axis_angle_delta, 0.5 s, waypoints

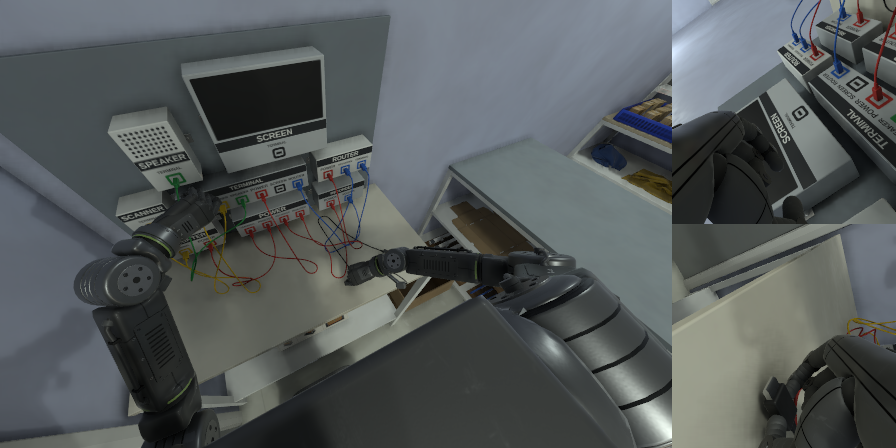R 393 -227 855, 47 0 -89, -4 100 -1, 8, tips 15 24 90, 15 53 92, 6 37 53, -8 34 49, -18 34 44. L 540 97 1239, 98 5 -18, -5 100 0, 14, tips 14 -21 90, 14 -58 91, 5 -37 62, -8 -34 55, -18 -33 50. Base. Head -25 52. Camera 121 -33 1576, 56 -26 -79, -42 -91 0

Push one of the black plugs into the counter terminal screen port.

right position: 0.8 -6.9 -0.3; rotation: 0.03 0.01 1.00 28.1; gripper: 0.0; thumb: 0.1 1.2 -0.6; index: 0.2 -1.2 -0.6; middle: 0.0 0.0 0.0; ring: 0.0 0.1 -0.1; little: 0.0 0.1 -0.1
left position: 0.0 0.0 0.0; rotation: -0.48 -0.87 0.11 0.1; gripper: 1.4; thumb: 0.0 0.0 0.0; index: 0.0 0.0 0.0; middle: 0.0 0.0 0.0; ring: 0.0 -0.1 -0.1; little: 0.0 0.0 0.0
base: 0.0 0.0 0.0
head: 0.2 0.0
